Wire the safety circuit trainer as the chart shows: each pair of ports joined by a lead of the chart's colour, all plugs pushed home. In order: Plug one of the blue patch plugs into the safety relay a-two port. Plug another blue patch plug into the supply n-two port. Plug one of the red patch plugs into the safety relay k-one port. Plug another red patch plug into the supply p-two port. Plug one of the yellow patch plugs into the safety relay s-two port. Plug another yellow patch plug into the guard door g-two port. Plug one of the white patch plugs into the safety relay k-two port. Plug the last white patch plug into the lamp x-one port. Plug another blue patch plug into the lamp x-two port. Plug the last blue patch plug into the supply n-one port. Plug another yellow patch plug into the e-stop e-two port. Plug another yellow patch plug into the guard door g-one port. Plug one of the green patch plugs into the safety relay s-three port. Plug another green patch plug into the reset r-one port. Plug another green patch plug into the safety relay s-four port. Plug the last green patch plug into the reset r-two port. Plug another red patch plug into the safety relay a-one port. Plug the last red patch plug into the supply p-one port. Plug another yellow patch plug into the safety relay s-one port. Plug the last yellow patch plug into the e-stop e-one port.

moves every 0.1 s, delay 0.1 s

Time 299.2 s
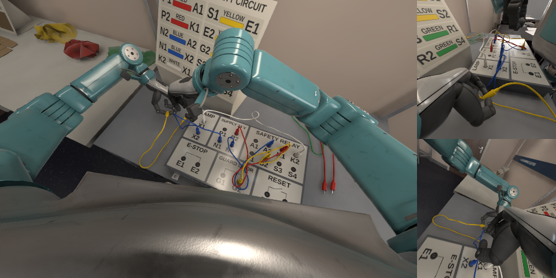C564 R480582313489599488425499566011t518528606i517566608m506543574e570564294 L458612333499577436403484483001t518465606i519443607m507455563e402568299

R487495502498496502500 L495490489488485500500
R487495502499495501500 L496491489488485499500
R486496503499495501500 L496491490488485498500
R486496503498495501500 L496491490489485498500e480496483
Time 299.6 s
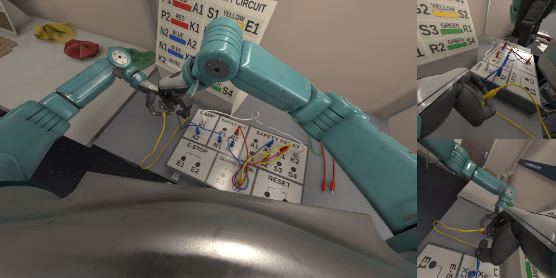C564 R474580314488598485421499561011t518528606i517566608m506543574e565563296 L457607328515564425409480465001t518465606i519443607m507455563e395569294

R486495502498496501500 L495490489489485497500
R486495502498496501500e490493503 L495491488489485497500
R486496502498495502500e492488505 L496491489489484496500
R487497502498495502500e494485506 L496491489489484495500
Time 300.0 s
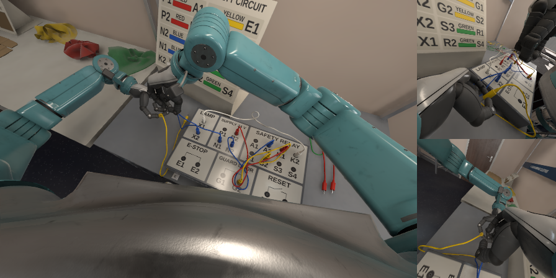C564 R468578315487597481417500556011t518528606i517566608m506543574e560560297 L456603323534551421418475449001t518465606i519443607m507455563e387567286

R486496502499496501500e492486505 L496491489489484495500
R486496502499496501500e490487504 L495491489490485495500
R486497502498496501500e490486504 L495491489490485495500
R486497502498496501500e490485504 L496491489490484494500
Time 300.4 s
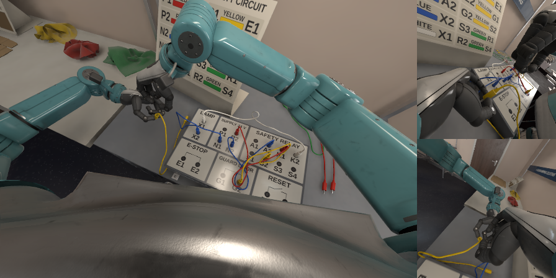C564 R462577316487597478413500550011t518528606i517566608m506543574e556554299 L455598318555536425429472435001t518465606i519443607m507455563e379564276

R487497502498496501500e490487503 L496491488491484494500
R489498501498496501500e491489502 L496492488491484493500
R491499501499497501500e493492501 L496492489491484493500
R494500501500498501500e495493501 L496492490492485493500
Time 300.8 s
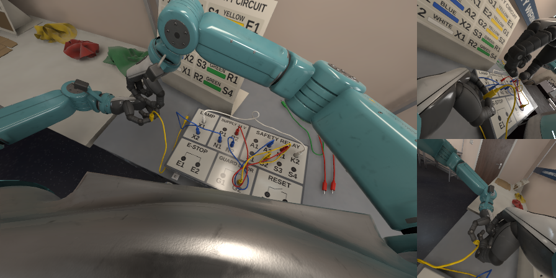C564 R457575316488596474410500544011t518528606i517566608m506543574e552548301 L454593314574520436444468424001t518465606i519443607m507455563e371557266

R496500501500499500500e497495500 L497493491494488494500e491481485
R497500501499499500500e497496500 L498495493496491495500e494487488
R497500500e498497501 L499496494496492496500e496491490
R497500500500499500500e498497501 L499496495496493496500e497498486
